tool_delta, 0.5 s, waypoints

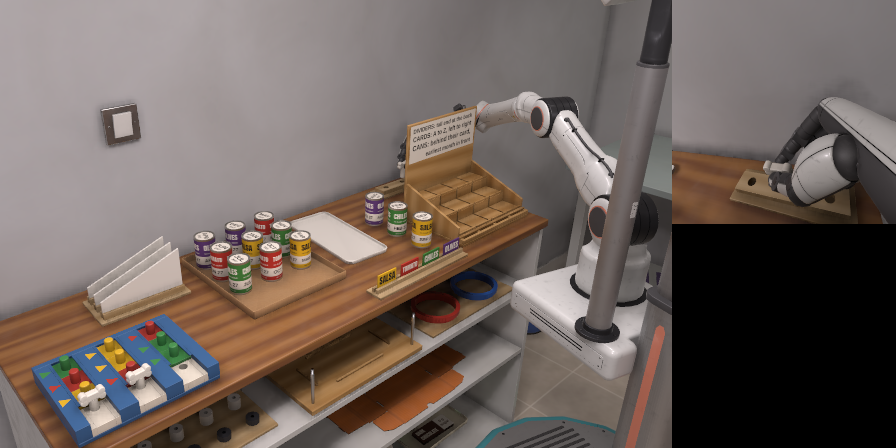R 223 733 1971, -60 67 -44, -64 -7 76, 2, tips 22 48 177, 23 78 179, 9 64 90, -14 60 80, -31 59 72. Base. Camera 820, 0 44 90, 100 0 0

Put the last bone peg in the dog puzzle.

R566482440500496498499t501511497i502489496m500500500r500500500l501500500 B500500500
